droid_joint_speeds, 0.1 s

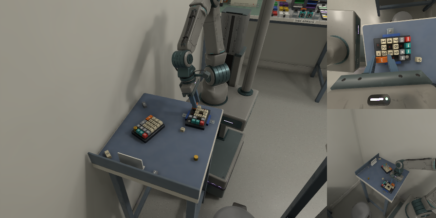R joints -54 -18 -58 133 3 60 -103, 332 -3 911, -5 31 -95, 99 15 0, 33. Torso joints 362. Base. Camera 1063 278 1563, -63 -40 -66, -50 87 -4

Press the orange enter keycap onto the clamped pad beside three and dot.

[0.00, 0.00, 0.00, 0.00, 0.00, 0.00, 0.00, 0.79, 0.000, 0.000, 0.000, 0.00]
